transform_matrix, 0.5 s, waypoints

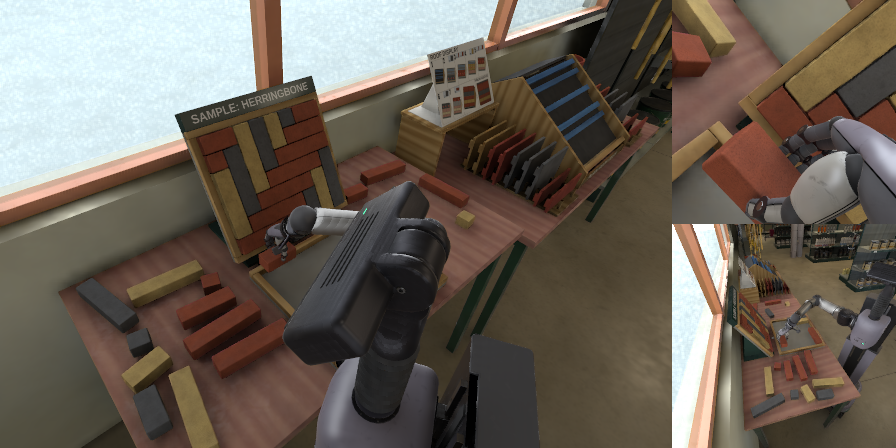R 408 -446 905, 1 1 -100, 88 -48 0, 42, tips 13 12 105, 18 67 105, 3 67 105, -10 67 102. Base. Camera 56 273 1720, 19 -73 -66, -95 -30 6
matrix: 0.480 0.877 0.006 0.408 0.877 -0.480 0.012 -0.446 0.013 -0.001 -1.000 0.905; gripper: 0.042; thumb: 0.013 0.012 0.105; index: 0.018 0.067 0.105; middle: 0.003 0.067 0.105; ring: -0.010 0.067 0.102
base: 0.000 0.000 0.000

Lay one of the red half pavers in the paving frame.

matrix: 0.475 0.880 0.010 0.408 0.880 -0.475 0.023 -0.447 0.025 -0.002 -1.000 0.855; gripper: 0.027; thumb: 0.016 0.051 0.091; index: 0.017 0.044 0.100; middle: 0.004 0.053 0.102; ring: -0.010 0.060 0.101
